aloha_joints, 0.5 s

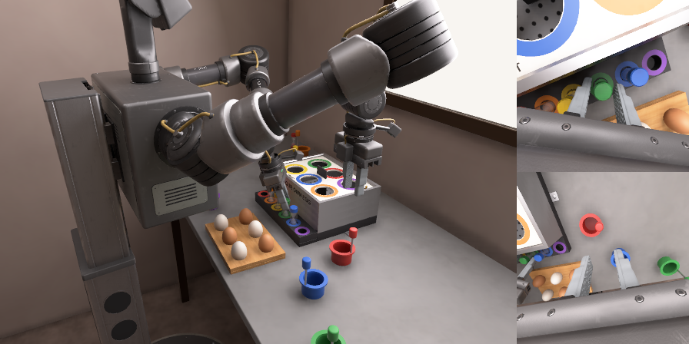R joints 135 43 -125 129 -68 22 -4, 420 -300 1046, 0 0 -100, -9 -100 0, 33. L joints 100 -5 -112 118 -62 -21 -10, 409 -39 877, 26 -20 -94, -64 -77 -1, 33. Torso joints 714. Base. Camera -162 -864 1459, 45 78 -43, 86 -51 -2
[1.740, -0.083, -1.961, 2.059, -1.088, -0.364, -0.181, 0.30, 2.349, 0.746, -2.188, 2.252, -1.186, 0.392, -0.074, 0.30, 0.714, 0.000, 0.000, 0.000]

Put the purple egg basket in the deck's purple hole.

[1.889, -0.048, -1.841, 2.127, -1.137, -0.201, -0.116, 0.30, 2.349, 0.746, -2.188, 2.252, -1.185, 0.391, -0.073, 0.30, 0.714, 0.000, 0.000, 0.000]
